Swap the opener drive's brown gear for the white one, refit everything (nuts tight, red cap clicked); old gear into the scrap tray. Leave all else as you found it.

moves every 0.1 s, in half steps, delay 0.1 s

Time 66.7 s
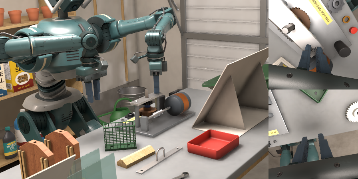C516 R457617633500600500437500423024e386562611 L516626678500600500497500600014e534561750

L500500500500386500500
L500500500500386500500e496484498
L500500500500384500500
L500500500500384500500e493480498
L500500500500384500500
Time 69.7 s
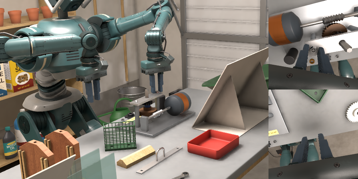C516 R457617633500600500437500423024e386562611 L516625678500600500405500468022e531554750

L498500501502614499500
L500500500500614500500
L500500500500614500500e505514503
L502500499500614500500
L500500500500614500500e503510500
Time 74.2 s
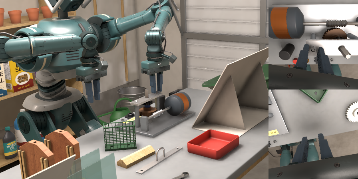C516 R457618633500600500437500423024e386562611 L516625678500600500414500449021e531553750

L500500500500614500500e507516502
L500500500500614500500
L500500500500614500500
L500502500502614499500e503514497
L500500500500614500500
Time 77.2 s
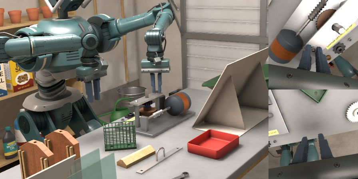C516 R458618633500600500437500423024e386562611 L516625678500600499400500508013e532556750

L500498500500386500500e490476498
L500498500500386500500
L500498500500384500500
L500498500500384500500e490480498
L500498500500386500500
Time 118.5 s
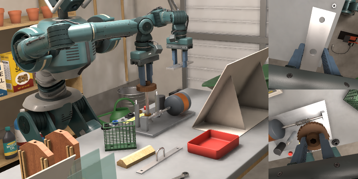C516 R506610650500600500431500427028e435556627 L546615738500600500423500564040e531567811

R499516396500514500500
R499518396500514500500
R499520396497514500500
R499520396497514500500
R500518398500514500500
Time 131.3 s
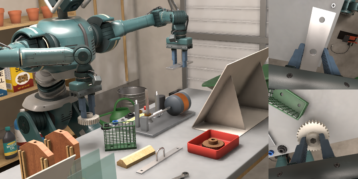C516 R455626620500600499434499425028e381568611 L546615738500600500423500564040e530567812

R583472572502498499500
R580470572
R580470572500498500500
R582470570
R582472570502498499500e594474535
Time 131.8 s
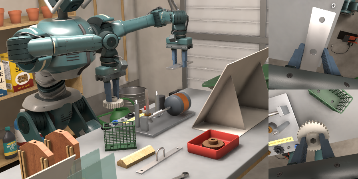C516 R476618639500600500435500424028e406562613 L546615738500600500423500564040e530567812

R580472572502498499500
R579472570
R578472568
R569478560500498500500
R554484549
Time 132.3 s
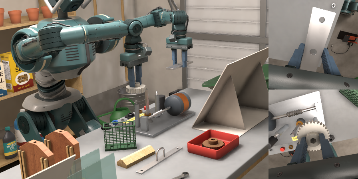C516 R498611657499600500436500423028e431557624 L546615738500600500423500564040e530567812

R534502529
R517514515500500497500
R505514503
hold
hold
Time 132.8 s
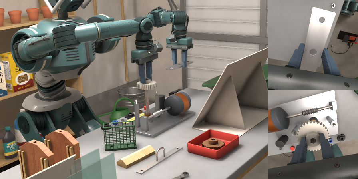C516 R506611664500600500436500423028e439557631 L546615738500600500423500564040e530567812

hold
R498508501
R498516504
R497520502
R498516501
R500510500
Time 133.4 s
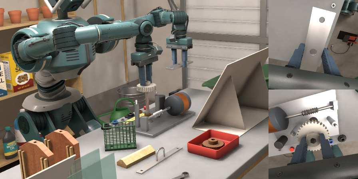C516 R506614665500600500436500423028e439559630 L546615738500600500423500564040e530567812

hold
hold
hold
R500516500
R500534500
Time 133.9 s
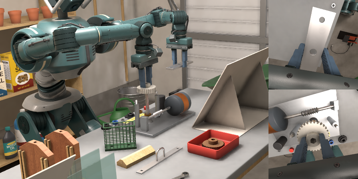C516 R506616665500600500436500423028e439559630 L546615738500600500423500564040e530567812

R500550500
R500554500500502500500e503518498
R500558500
R500556500
R500552500
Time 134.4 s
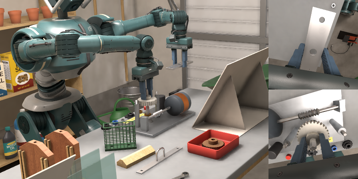C516 R506629665500600500436500423028e440564630 L546615738500600500423500564040e530567812

R500544500
R500534500
R500522500500500500515
R500510500
hold
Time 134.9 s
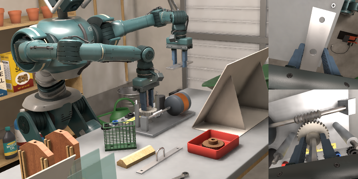C516 R506639665500600500436500423037e441570629 L546615738500600500423500564040e530567812

hold
hold
hold
R500480500
R500458500
R500436500
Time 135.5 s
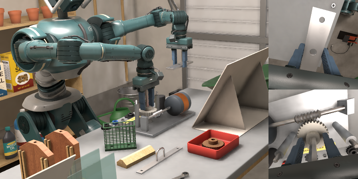C516 R506636665500600500436500423043e441569629 L546615738500600500423500564040e530567812

R499426498
R500420500
R498426501
R490448503
R477476503500500500493
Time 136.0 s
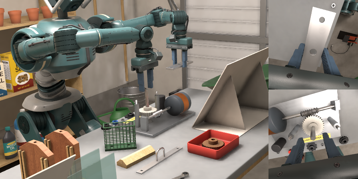C516 R505617665500600500436500423043e439561630 L546615739500600500423500564040e530567812

R458510508
R440538512e465506472
R426558516500498500500e463514470
R418564517e461518470
R417566518
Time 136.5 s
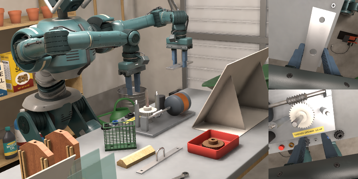C516 R491624668500600500436500423036e432560624 L546615738500600500423500564040e530567812

R418566517
R430570515
R448570511
R471560505
R488544502
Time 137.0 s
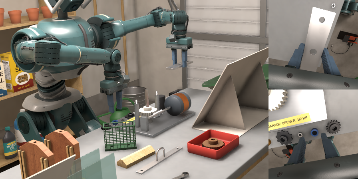C516 R473642672500600500436500423036e424568618 L546615738500600500423500564040e530567812

R498522501
hold
R500500500
hold
R500502500
R500514500
R500530500500498500500
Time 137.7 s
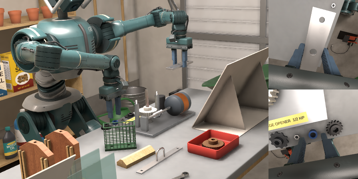C516 R473647672500600500436500423036e424571618 L546615738500600500423500564040e530567812

R500536500
R498534501
R500520500
hold
hold
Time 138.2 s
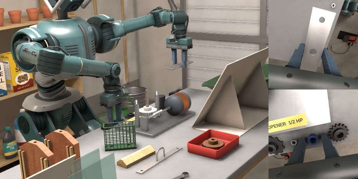C516 R472654672500600500437500422036e426576618 L546615738500600500423500564040e530567812

R500500500500500500464
hold
hold
hold
hold
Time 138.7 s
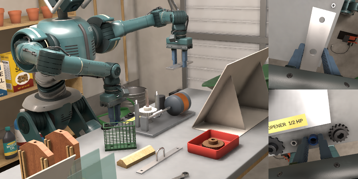C516 R473654672500600500437500422022e426576618 L546615738500600500423500564040e530567812

hold
R500478500e497480500
R500454500
R504434499
R512424498
R532420492
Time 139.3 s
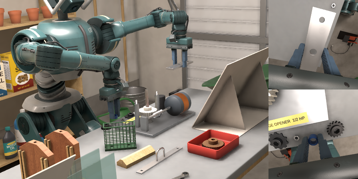C516 R473646672500600500437500422022e424570618 L546614738500600500423500564040e530568812

R554422488
R573426485
R582430483
R586434483e543470532
R585436481500500500500
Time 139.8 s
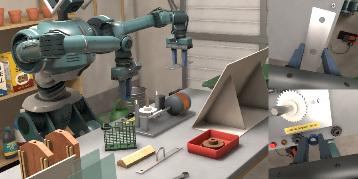C516 R488626669500600500437500422022e429562622 L546615738500600500423500564040e530568811

R574446484
R557462488
R535484493
R517506496
R506512498
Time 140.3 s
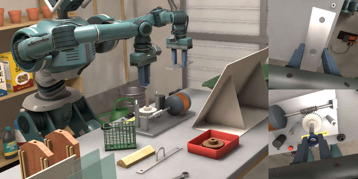C516 R505614665499600500437500422022e439558630 L546615739500600500423500564040e530567812

R502506499
hold
hold
R500510500
R500518500
R500520500
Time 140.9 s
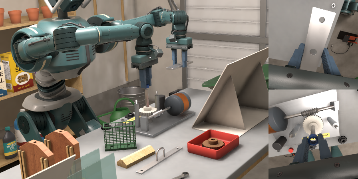C516 R506617665500600500437500422022e439559630 L546615738500600500423500564040e530567812

R500516500
R500510500
hold
hold
hold
R500516500
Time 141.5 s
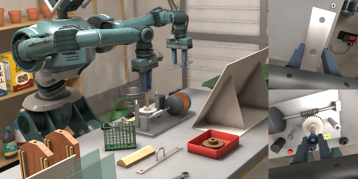C516 R506620665500600500437500422022e440561630 L546615738500600500423500564040e530567812

R500532500
R500546500
R500550500
R500548500
R501542502
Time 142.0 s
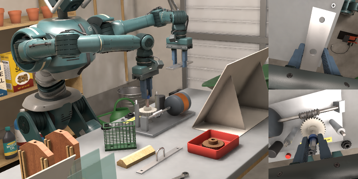C516 R506628665500600500437500422022e440565629 L546615738500600500423500564040e530567812

R500530500
R500522500500500500515
hold
R500504500
hold
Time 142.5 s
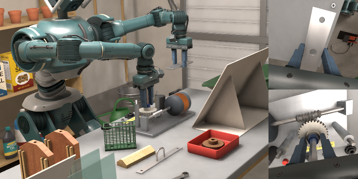C516 R506636665500600500437500422036e441569629 L546615738500600500423500564040e530567812

hold
hold
R500480500
R500456500
R500434500
R498424501e493458503
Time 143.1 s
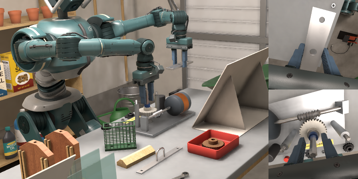C516 R506630665500600500437500422037e441567629 L546615738500600500423500564040e530567812

R497426500e490458503
R492438499500500500515
R476470499
R458502495
R435532493
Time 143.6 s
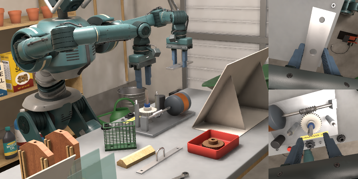C516 R502616665500600500437500422050e438558629 L546615739500600500423500564040e530567812

R418548491
R410556490
R408558491
R407558492
R408558491e436518472
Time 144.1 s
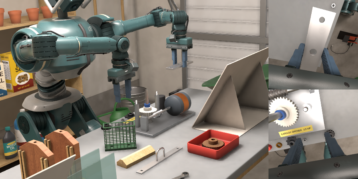C516 R480629662500600500437500422052e423563618 L546615738500600500423500564040e530567812

R421560491
R438560493
R463554496
R486542498
R497524500
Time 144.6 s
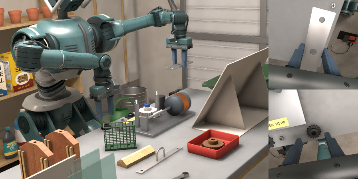C516 R464644661500600501437500422052e410569613 L546615738500600500423500564040e530567812

hold
hold
hold
R500510500
R500522500499502498500
R500532500
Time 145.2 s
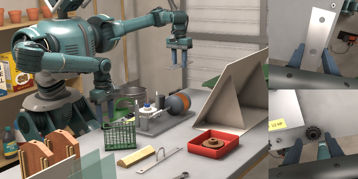C516 R464647661500600500437500422052e410571613 L546615738500600500423500564040e530567812

R500532500
R500528500
R500524500
R500514500
hold
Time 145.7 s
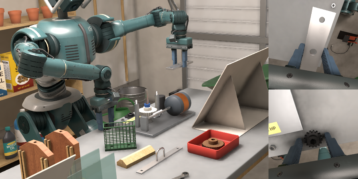C516 R464654661500600500437500423052e411576613 L546615738500600500423500564040e530567812

hold
R500500500500502500460
R500500500500502500460
R500500500500500500460
R500500500500498500460
hold
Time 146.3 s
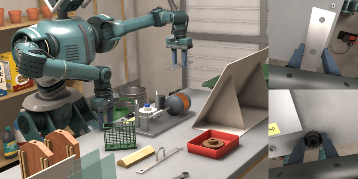C516 R464655661500600500436500423037e411576613 L546615738500600500423500564040e530567812

hold
hold
hold
R500482500
R500460500
R500440500
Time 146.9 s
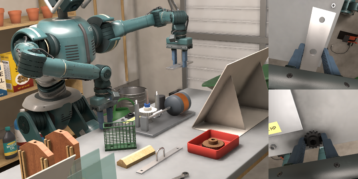C516 R464652661500600500436500423037e411575613 L546615738500600500423500564040e530567812

R500430500e491456502
R501424502
R504424502
R520428502
R541434503
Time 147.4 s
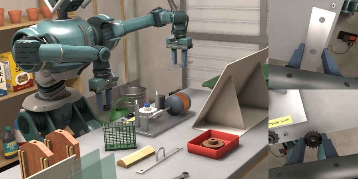C516 R465633661501600500436500423037e409565613 L546615738500600500423500564040e530567812

R565446507
R583456508
R594462509
R596464511
R593466510
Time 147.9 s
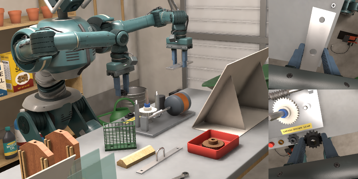C516 R485620663500600500436500423037e422560619 L546615738500600500423500564040e530567812

R590466510
R577474507
R559484507e539490533
R535500503
R517512499
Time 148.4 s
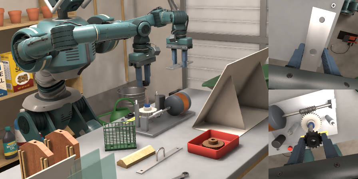C516 R505614665500600500436500423037e438557629 L546615738500600500423500564040e530567812

R504514499
hold
hold
R500500500
hold
R500506500501504502500
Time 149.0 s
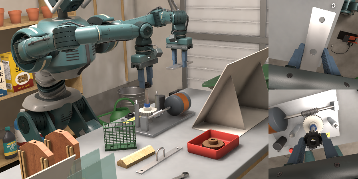C516 R506616665500600500436500423037e439558630 L546615738500600500423500564040e530567812

R500510500501506502500
R500514500500506500500
R500514500
R500514500
R500512500
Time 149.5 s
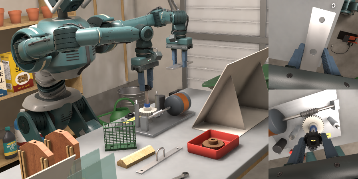C516 R506619665500600500434500425037e439559630 L546615738500600500423500564040e530567812

hold
R500502500
hold
hold
R500518500
R500538500
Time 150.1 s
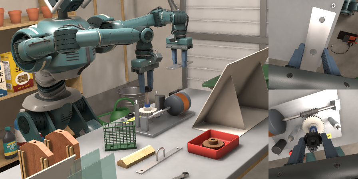C516 R506620665500600500434500425037e440560630 L546615738500600500423500564040e530567812

R500552500
R500552500
R500540500
R498526501500500500515
R500512500
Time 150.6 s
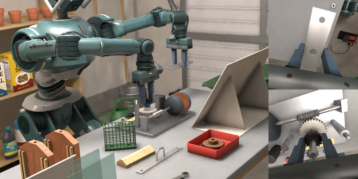C516 R506632665500600500434500425038e441566629 L546615738500600500423500564040e530567812

hold
hold
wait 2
R500482500 L491498482
R500460500 L479498461
R500438500 L463498435
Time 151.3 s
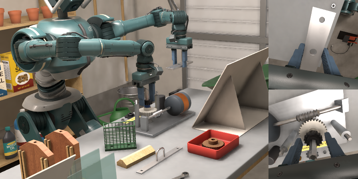C516 R506632665500600500434500425052e441566629 L546615737500600500423500564040e531567811

R499428498 L454498417
R493430495 L449496408e523474413
R484444490 L448496403
R464468477 L447494402
R446490464e446488464 L445496403
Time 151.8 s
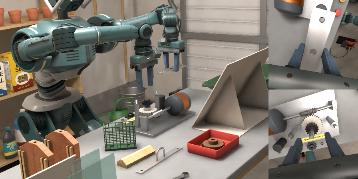C516 R504615664500600500434500425052e438558629 L534614716500600501423499564040e537562791

R427502451500498500500e428494455 L444496401
R417506444e414502451 L447496402499500498500
R411508440500496500500e406508452 L447498402
R411508440e404510459 L447498402
R410508442500498503500e403510468 L445496403
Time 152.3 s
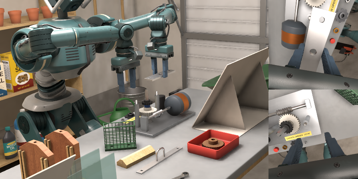C516 R486615651501600500435500424052e418558618 L520613690500600501423500564040e536558763

R411508443500498503500 L448496406
R415508445 L455500418
R422508447 L463504435e468500438
R440506461500498500500 L478514459e480502462
R462502474 L491522482
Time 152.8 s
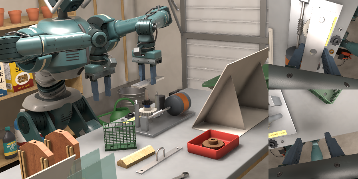C516 R463617637500600500436500423052e392562611 L507613668500600501423499564040e527558740

R483500488 L499518496
hold
R499500498
L500498500
R500500500
hold
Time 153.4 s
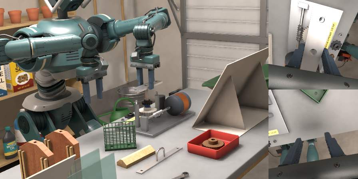C516 R458617633500600500437500422052e386563611 L505617665500600500423500564040e526560737

hold
L502502499
L500508497
L499512498
L500510500
L501510502
L501510502
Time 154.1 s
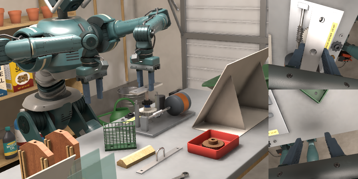C516 R458617633500600500437500422052e386563611 L505619665500600500423500564040e526561737

L500512500
L499510498
L499510498
L500510500
L500510500
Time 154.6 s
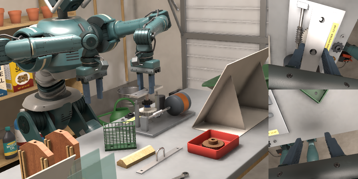C516 R458617633500600500437500422052e386563611 L505622665500600500423500564040e527562737

L500510500
L500510500
L500510500
L500510500
L500510500
